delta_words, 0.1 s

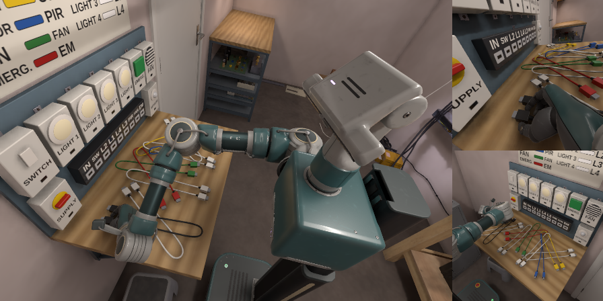R -282 722 331, -70 71 11, 14 -1 99, 14, tips 15 26 125, 15 67 125, 6 44 74, -10 40 66, -22 39 60. Base. Camera 738, 11 71 70, 99 -15 0

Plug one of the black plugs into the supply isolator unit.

R down 1 near 1 tipaway 0 open 1t500500500i500500500m500500500r500500500l501499500 B500500500
